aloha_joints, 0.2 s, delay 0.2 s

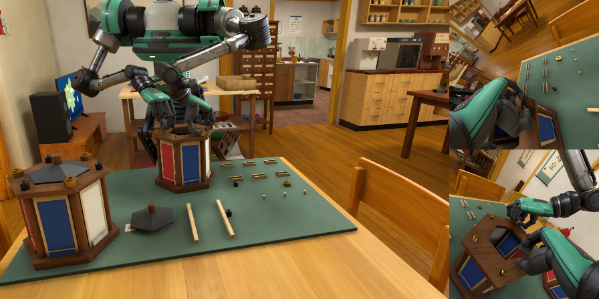R joints 30 22 -64 113 22 -54 18, 364 127 213, 15 22 -97, 55 79 26, 15, tips 15 32 125, 24 62 125, 6 62 125, -10 40 66, -21 39 60. L joints 80 43 -102 91 90 -107 -165, 386 252 198, 0 1 -100, 81 -58 0, 11, tips 19 -28 107, 19 -64 108, 6 -45 63, -10 -43 56, -22 -42 51. Torso joints 372. Base. Camera 1255 513 468, -92 -20 -34, -21 98 0
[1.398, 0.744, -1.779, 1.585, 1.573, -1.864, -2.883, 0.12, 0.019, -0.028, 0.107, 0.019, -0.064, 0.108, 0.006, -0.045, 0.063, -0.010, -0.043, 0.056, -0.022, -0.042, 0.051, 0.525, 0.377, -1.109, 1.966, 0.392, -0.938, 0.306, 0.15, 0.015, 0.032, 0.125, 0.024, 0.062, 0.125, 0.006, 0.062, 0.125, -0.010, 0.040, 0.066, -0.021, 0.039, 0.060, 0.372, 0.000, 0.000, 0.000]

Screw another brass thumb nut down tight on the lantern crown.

[1.382, 0.746, -1.758, 1.558, 1.616, -1.857, -2.836, 0.13, 0.018, -0.026, 0.107, 0.019, -0.065, 0.108, 0.006, -0.045, 0.063, -0.010, -0.043, 0.056, -0.021, -0.042, 0.051, 0.515, 0.378, -1.116, 1.943, 0.382, -0.916, 0.302, 0.29, 0.015, 0.020, 0.127, 0.024, 0.062, 0.126, 0.006, 0.062, 0.125, -0.010, 0.041, 0.066, -0.021, 0.039, 0.060, 0.371, 0.000, 0.000, 0.000]
